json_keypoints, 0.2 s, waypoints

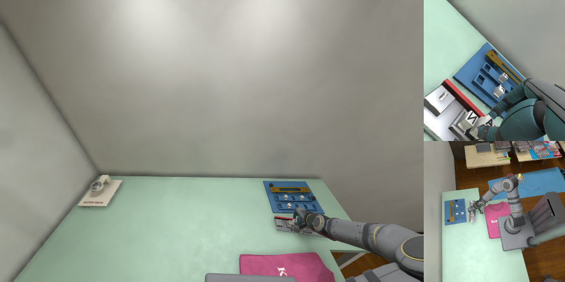R 397 -220 857, 3 1 -100, 99 -12 3, 3, tips 13 29 104, 13 52 105, 5 38 52. Base. Camera 27 161 1576, 81 3 -58, 3 -100 0
{"arm": {"points": [393.2, -220.5, 977.0, 385.0, -218.1, 856.7, 408.1, -221.0, 857.4], "thumb": [13.0, 28.9, 104.3], "index": [13.2, 51.6, 105.1], "middle": [5.5, 38.0, 52.4]}, "base": [0.0, 0.0, 0.000]}

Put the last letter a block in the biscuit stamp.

{"arm": {"points": [392.8, -220.5, 970.8, 386.0, -218.3, 850.6, 406.3, -220.8, 851.2], "thumb": [15.0, 38.9, 101.3], "index": [14.5, 42.2, 102.1], "middle": [5.5, 37.5, 53.1]}, "base": [-0.1, 0.1, 0.000]}
